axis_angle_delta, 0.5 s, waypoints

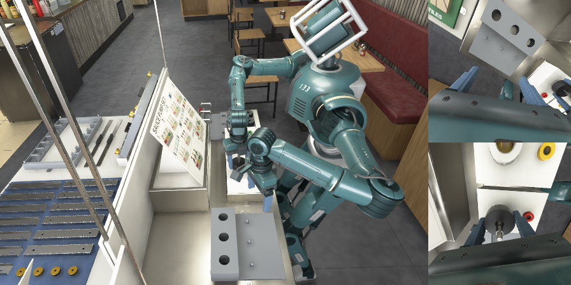R 367 161 161, 0 0 -100, -96 -29 0, 59. L 322 411 251, 0 1 -100, 35 -94 -1, 90. Base. Camera 418 992 913, 4 -79 -61, -100 0 -6

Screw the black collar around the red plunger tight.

right position: 0.0 0.0 -0.2; rotation: -0.07 0.10 0.99 3.3; gripper: 6.7
left position: 0.0 0.1 0.0; rotation: 0.53 0.15 0.83 0.1
base: 0.0 0.0 0.0
